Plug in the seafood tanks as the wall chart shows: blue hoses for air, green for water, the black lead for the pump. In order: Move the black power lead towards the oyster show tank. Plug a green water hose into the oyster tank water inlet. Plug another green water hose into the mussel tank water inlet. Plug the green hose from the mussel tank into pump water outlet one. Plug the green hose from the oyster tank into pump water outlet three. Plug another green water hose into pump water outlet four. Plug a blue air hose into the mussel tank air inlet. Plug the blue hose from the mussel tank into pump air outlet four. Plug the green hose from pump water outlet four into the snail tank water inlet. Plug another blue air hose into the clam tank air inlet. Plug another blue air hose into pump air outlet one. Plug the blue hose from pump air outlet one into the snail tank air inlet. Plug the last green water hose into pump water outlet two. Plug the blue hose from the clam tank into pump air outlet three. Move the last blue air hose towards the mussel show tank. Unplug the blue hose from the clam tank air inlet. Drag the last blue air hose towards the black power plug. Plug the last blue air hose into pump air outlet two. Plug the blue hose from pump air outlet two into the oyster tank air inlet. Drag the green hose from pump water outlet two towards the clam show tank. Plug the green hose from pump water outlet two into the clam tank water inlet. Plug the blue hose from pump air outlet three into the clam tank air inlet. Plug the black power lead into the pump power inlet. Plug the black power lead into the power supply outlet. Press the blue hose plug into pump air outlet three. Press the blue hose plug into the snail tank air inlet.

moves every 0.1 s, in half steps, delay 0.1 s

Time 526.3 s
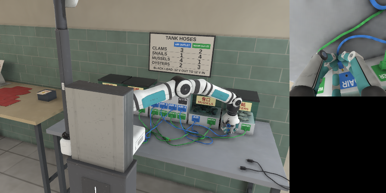C520 R645682583508598520506479598012t500488645i512499644m511511646r487506644l494496641e549590534

hold
R500492518
R505488535503500500500
R506492534
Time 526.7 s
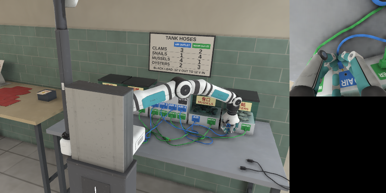C520 R645681586508597521506479598012t500488645i512499644m511511646r487506644l494496641e549591535

R506498521
R504500514
R501500511
R499492507503500497500
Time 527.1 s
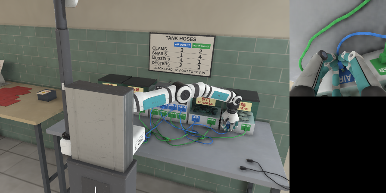C520 R647681591508597522506478597012t500488645i512499644m511511646r487506644l494496641e550599537

R499484502505500497500
R500480500511500496500
R499480502514500496500
R499482504515500494500
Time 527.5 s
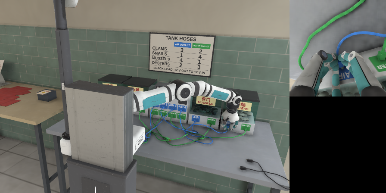C520 R647679592510596526506473596012t500488645i511498644m512510646r487506644l494496641e550596536

R499488504514500493500l510505493
R500490503
hold
hold
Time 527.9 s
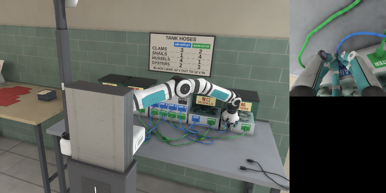C520 R647678592512594532505467594012t500488645i511498644m512510646r487506644l495497641e549589534

R500494503
hold
R500492503504500498500
R500490503509500495500
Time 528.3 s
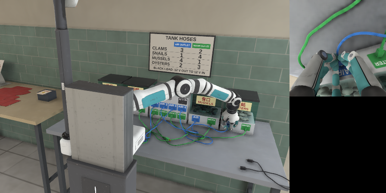C520 R647678592512594532505467594012t500488645i511498644m512510646r487506644l495497641e549590534

R500488503516500493500
R500488506518500494500
R502490510512500495500
R503494513508500496500i483504490m486485487r516490489l508505494
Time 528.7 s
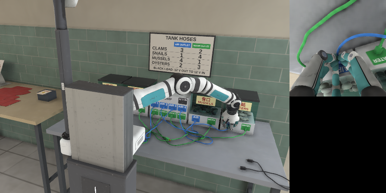C520 R647677593515590541504458591010t500488644i511498644m511510646r488505644l496496640e548585532

R505494519i483504489m485485486r516489488l509505493
R505494522
R505494525i482505488
R506494524m485486487
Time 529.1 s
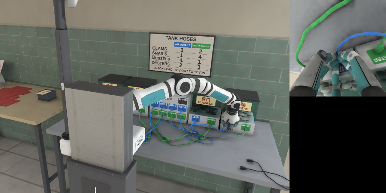C520 R648677594516589542503457590010t500487645i511497644m511508645r488504644l496495640e549586532

hold
R505494522503500497500r516491489l508507493
hold
hold
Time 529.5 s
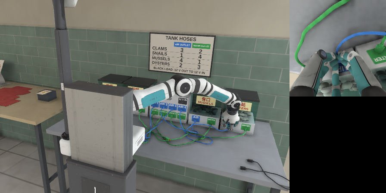C520 R648677594516589542503457590011t500485645i511496644m511508645r488503644l496494640e549588533

R505496522
R506500521
R509502521
R509502518
R504502517
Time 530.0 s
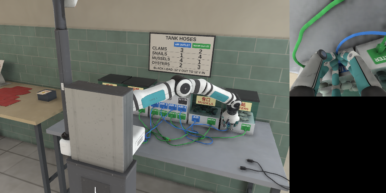C520 R649677595516589542503457590011t500485645i511496644m511508645r488504644l496495640e549589533

R501504517
R501506517
R503506515
R506506515
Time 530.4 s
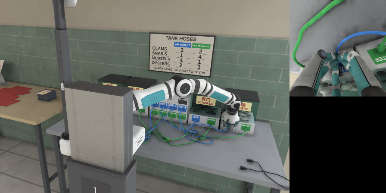C520 R649677595516589542503456590011t500485645i511496644m511508645r488504644l496495640e549588533

hold
hold
R500504506t500513493i484506489m486487488r514491490l507506495
R498502499t500504496i494502495m493496494r507500495l497503500
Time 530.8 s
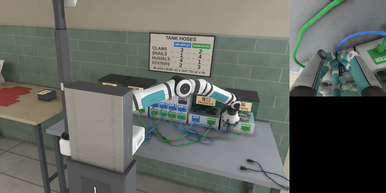C520 R649677595516589543503456590011t500485645i511496644m511508645r488504644l496495640e549589533

R498502496t500489501i511496501m504510500r497514501l481497505
R497500495t500481501i520493502m509518501r492521502l472494506
R493496489t500480502i522493503m510519502r491522503l472494507
R490490484500500500500i515495502m507514502r490521504l484496503
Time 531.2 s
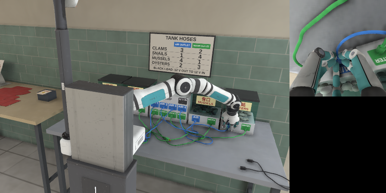C520 R648678594517589543503456590025t500477645i519494645m514516645r487511643l483493643e549586533

R491482482496500502500t500496501i506498501m503505501r492520504l494498501
R493476484489500504500i501500500m500501500r494517502
R490466484482500506500t500501500i499500500r496512501
R486458483478500508500t500501500r498504501
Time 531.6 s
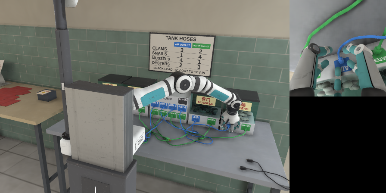C520 R647675590515590540504459591056t500465647i533489647m521528647r478532647l468489646e548583531

R486458486481500507500r501498501
R488468490485500506500r503492500
R491482495r503492499
R494492498496500502500
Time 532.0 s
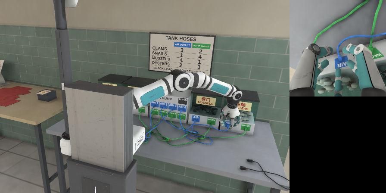C520 R644668587511596528506472596057t500466647i532489647m520528646r478534647l468489646e546581533

hold
R498498499r501498500
Rr501499500
R497496497t500498500i502500500m501501500r499501500l498500500
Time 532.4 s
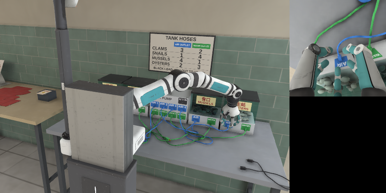C520 R644667587510596526506474596053t500466647i532489647m520528646r479528647l468489646e546581533

R491490489t500496500i504499500m502503500r498503500l496499500
R484482479
R473470464496504502500
R462460452493508505500
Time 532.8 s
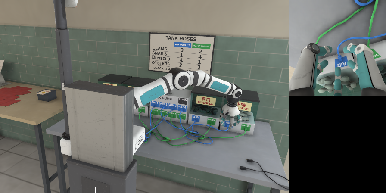C520 R643666585510596526506474596058t500462647i535489647m522530646r478530647l465489646e545577532

R447452445492512506500
R433450443491518508500
R412454455489524509500
R395464472488528511500
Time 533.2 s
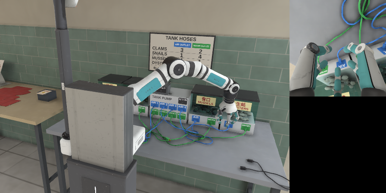C520 R632657574508598520516479597060t500462647i536488647m522531646r478531647l464488646e537561527

R381474489488530511500
R369480500488530511500
R363482505487530510500
R360484508487532510500
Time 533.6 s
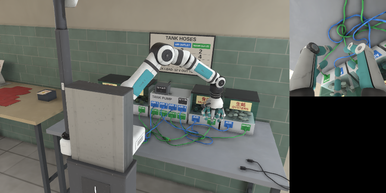C520 R607651570505599510538489592060t500462647i536488647m522531646r478531647l464488646e520544525

R360484508488532508500
R361484507492530506500
R364484506496530505500
R364486506497532503500
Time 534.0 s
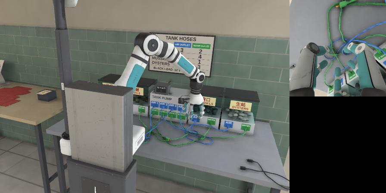C520 R581648572502600502556497582060t500462647i536488647m522531646r478531647l464488646e502534523

R366490510497532503500
R371496514500530503500
R375502518500528503500
R380506522500528503500
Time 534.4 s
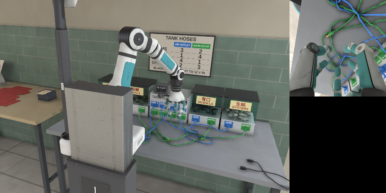C520 R548646574501600500576499565060t500462647i536488647m522531646r478531647l464488646e485528516

R383510525500526503500
R386512524500524503500
R398512522502520501500
R415510517502514501500
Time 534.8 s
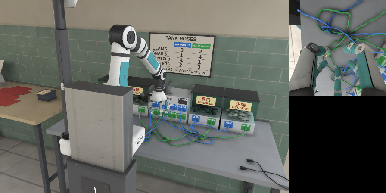C520 R522648579501600500587499549060t500462647i536488647m522531646r478531647l464488646e476526511

R437506513500508503500
R461502509
R481500505
R494500500502500501500
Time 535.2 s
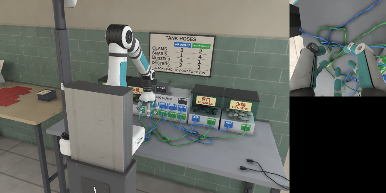C520 R509650582501600500590499543060t500462647i536488647m522531646r478531647l464488646e473526509

hold
hold
hold
hold
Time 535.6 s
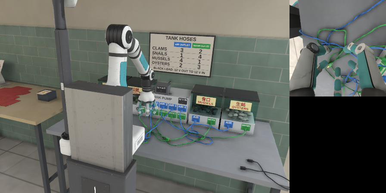C520 R507650583501600500590499543060t500462647i536488647m522531646r478531647l464488646e473525509

R503500500
hold
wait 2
R498514509500496500500t500504500i497501500m498497500r502497500l503501500
R493532520500488500500t500508500i493502500m496494500r504494500l506502500
